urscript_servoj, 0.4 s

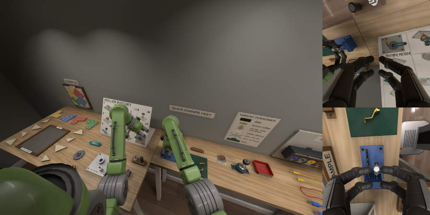R joints -36 20 50 38 53 -139 -90, 512 115 60, 0 0 -100, -100 2 0, 17, tips 18 -17 130, 18 16 130, -18 16 130, -18 -16 130. L joints 23 -13 75 69 81 -147 -58, 529 296 157, 38 -22 -90, 29 95 -10, 10, tips 18 13 147, 18 -13 147, -18 -13 146, -18 13 147. Torso joints 742. Base. Camera 117 31 705, 77 26 -59, 32 -95 0
servoj([-0.6270, 0.3533, 0.8811, 0.6652, 0.9323, -2.4321, -1.5657]) # right
rq_move(221) # right
set_thumb([0.018, -0.017, 0.130]) # right
set_index([0.018, 0.016, 0.130]) # right
set_middle([-0.018, 0.016, 0.130]) # right
set_ring([-0.018, -0.016, 0.130]) # right
servoj([0.4067, -0.2346, 1.3003, 1.2086, 1.4206, -2.5649, -1.0155]) # left
rq_move(234) # left
set_thumb([0.018, 0.013, 0.147]) # left
set_index([0.018, -0.013, 0.147]) # left
set_middle([-0.018, -0.013, 0.146]) # left
set_ring([-0.018, 0.013, 0.147]) # left
set_torso([0.742])
set_base([0.000, 0.000, 0.0000])

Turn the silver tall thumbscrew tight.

servoj([-0.6306, 0.3443, 0.8725, 0.6956, 0.9517, -2.4583, -1.7233]) # right
set_ring([-0.018, 0.013, 0.146]) # left
set_base([0.000, 0.000, 0.0002])
